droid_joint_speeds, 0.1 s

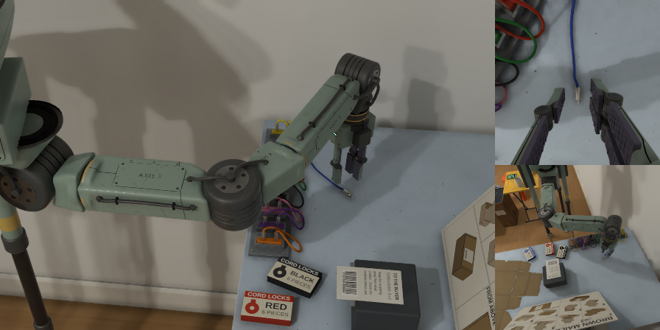R joints 23 90 -78 72 87 -102 113, 830 133 55, 0 0 -100, 90 43 0, 33. Torso joints 603. Base. Camera 507 -970 1015, 8 76 -64, 100 -10 0

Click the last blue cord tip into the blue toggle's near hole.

[0.03, -0.18, -0.06, 0.05, -0.13, 0.12, -0.01, 0.85, 0.000, 0.000, 0.000, 0.00]
